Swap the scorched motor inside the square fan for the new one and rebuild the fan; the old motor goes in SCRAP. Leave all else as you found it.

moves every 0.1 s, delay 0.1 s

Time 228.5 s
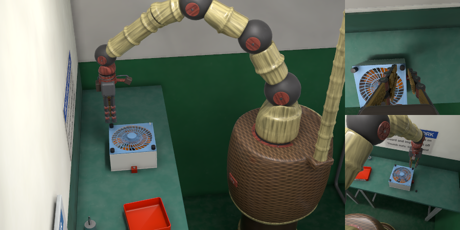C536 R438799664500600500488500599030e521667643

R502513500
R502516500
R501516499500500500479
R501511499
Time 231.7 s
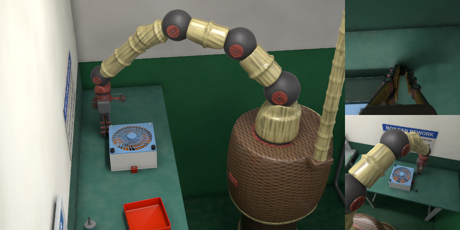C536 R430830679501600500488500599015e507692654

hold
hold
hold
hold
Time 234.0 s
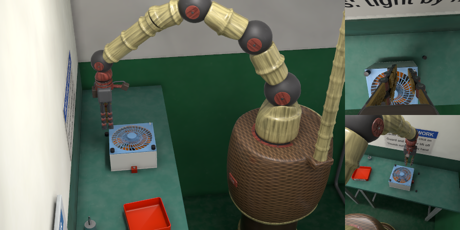C536 R437798647500600501488499599029e522665633

R514499449
R512503459
R509507470
R505508482
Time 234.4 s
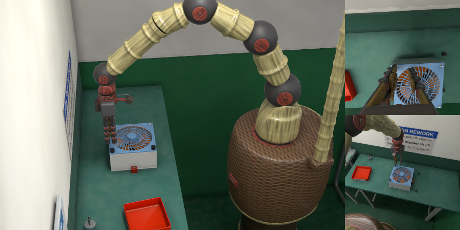C536 R442799628500600501488499599029e524663625

R503506491
R502502497
R502500500
hold
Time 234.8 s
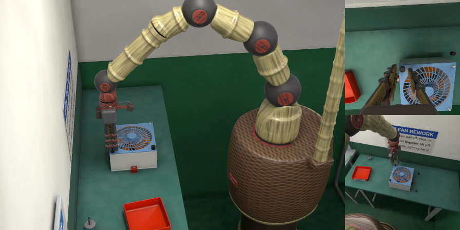C536 R443802624501600501488499599029e523664624

hold
R501500500
R500503500
R501508500
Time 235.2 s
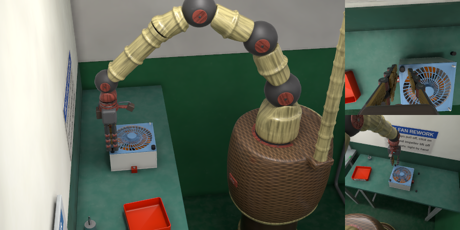C536 R443802625501600500488500599029e523664624

R501511499500500500479
R501509499
R501505500
hold
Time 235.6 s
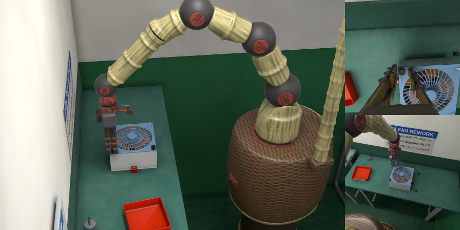C536 R443807625501600500488500599029e521666624

R502499500
hold
hold
R501496500
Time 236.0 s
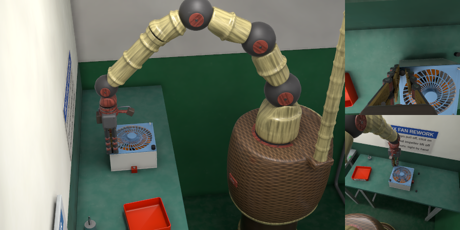C536 R443807625501600500488500599016e521667624

R501494500
R501488500
R501480500
R502474500
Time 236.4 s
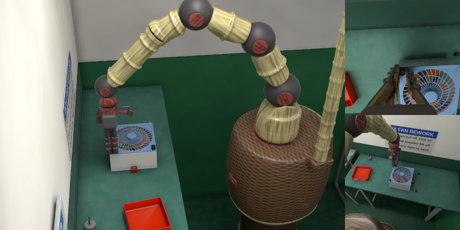C536 R443805625501600500488500599015e523665624

R501477499
R495483498
R488489497
R478499497
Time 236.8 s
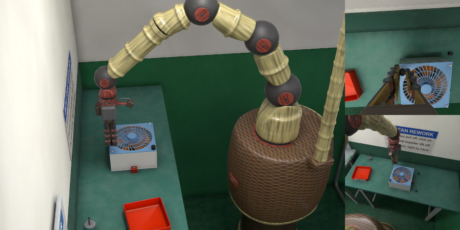C536 R441797625501600500488500599015e524663624

R470508497
R469521497
R474530497
R485539497
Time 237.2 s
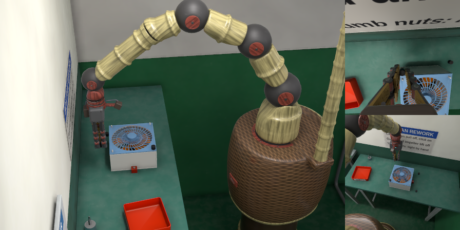C536 R429803623502600500488500599015e513674623

R494542498
R500544499
R502540500
R502533500
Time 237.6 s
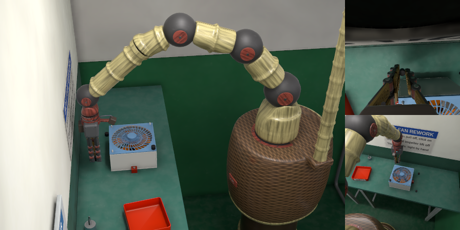C536 R426821623501600500488500599015e506685623

R502523500
R501512499
R502505499500500501511
hold
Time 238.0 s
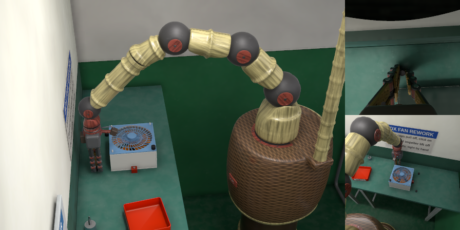C536 R426830623501600500488500599015e504689623

hold
hold
hold
hold
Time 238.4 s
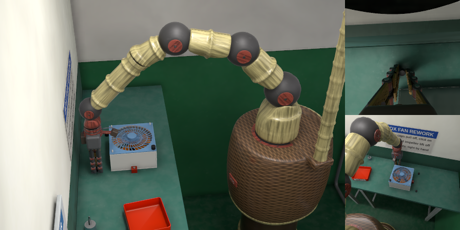C536 R426830623500600500488500599025e504689623

hold
hold
R501496500
R501493500
R501486500
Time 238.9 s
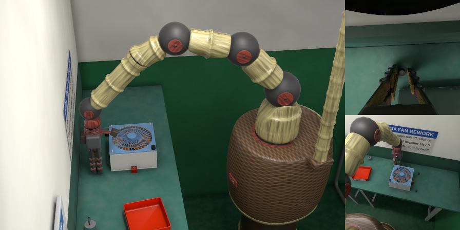C536 R426829623500600500488500599026e505688623

R502477499
R501465499
R501456499500500500503
R501451500
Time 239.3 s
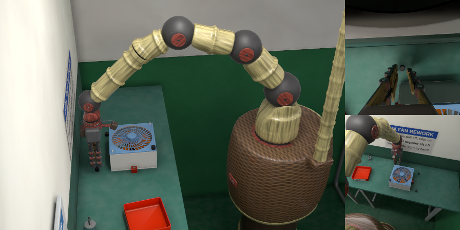C536 R426817623500600500488500599026e509681623

R504452500
R509459501
R517468501
R531479503
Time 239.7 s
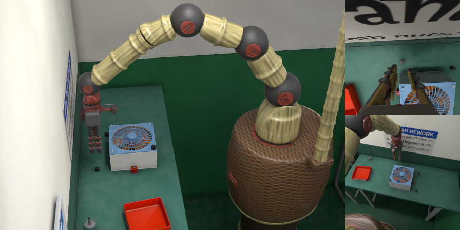C536 R430801623500600500488500599029e516670623

R542487504
R553494506
R559497507
R563499507
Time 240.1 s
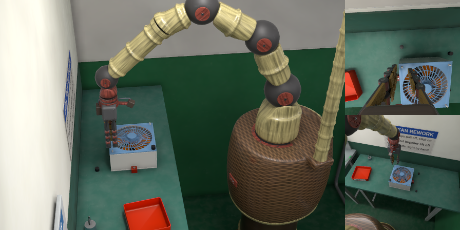C536 R449798626499600500488500599029e529659625

R562499507
R559499506
R554500505
R543503504
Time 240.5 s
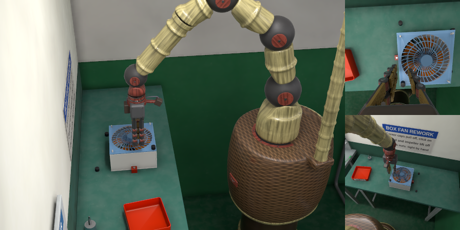C536 R473798628499600500488500599029e544650626

R532507504
R518508503
R509506501
R504503500
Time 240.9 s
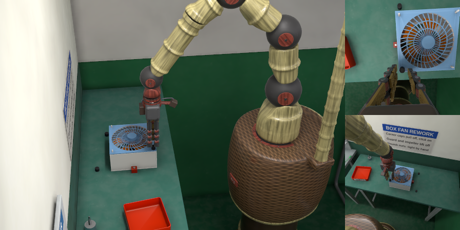C536 R482801629500600500488500599029e547649626

hold
hold
hold
R500500500
R500503499
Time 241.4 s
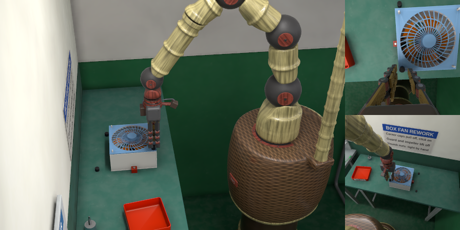C536 R482802629500600500488500599029e547649626

R501508499
R501511499500500500479
R501509500
R501505500
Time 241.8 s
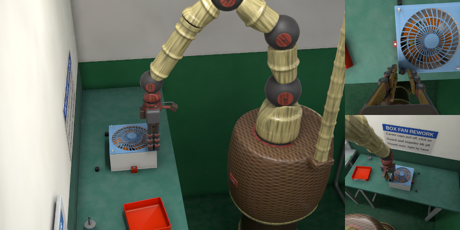C536 R482806629501600500488500599029e544652626

Re490501500
R502500500
hold
hold
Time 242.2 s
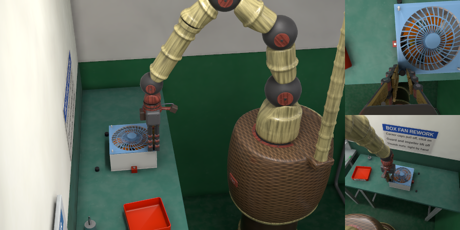C536 R482807629500600500488500599016e543652626

hold
hold
hold
R501497500
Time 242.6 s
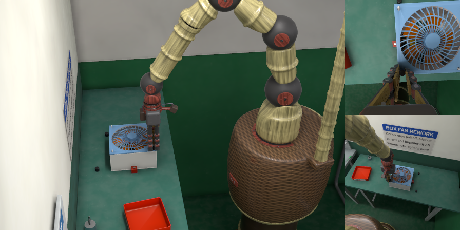C536 R482807629500600500488500599015e543652626

R501495500
R501488500
R501481500
R501476499500500500500
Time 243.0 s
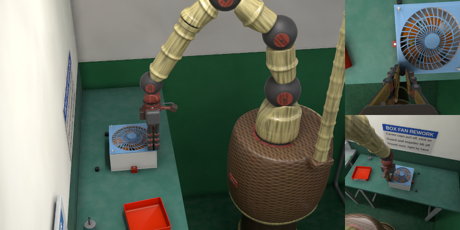C536 R482804629500600500488500599015e545650626

R503478499
R505482496
R510488493
R519498486
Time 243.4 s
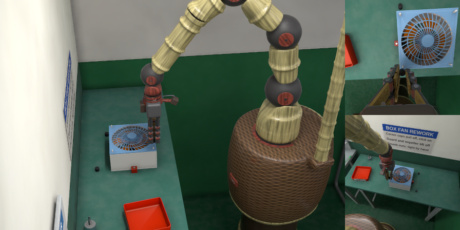C536 R484797628501600500488500599015e551646625

R527508481
R529521479
R526530481
R518539487
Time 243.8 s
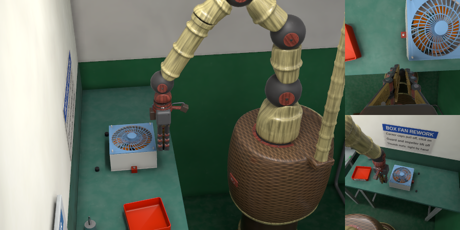C536 R494804620501600501488499599015e551647622

R509544494
R504544499
R502540501
R502532501
